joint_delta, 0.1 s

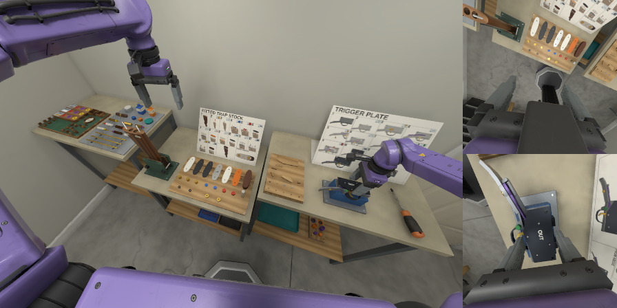R joints 130 70 30 92 80 81 -88, 486 -472 961, 0 0 -100, 98 -22 0, 63. L joints 151 25 28 76 0 -105 52, 545 263 1257, 0 0 -100, 0 -100 0, 94. Torso joints 819. Base. Camera 127 7 1530, 64 6 -77, 9 -100 0

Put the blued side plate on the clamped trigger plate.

R501501499501499500500505 B500500500
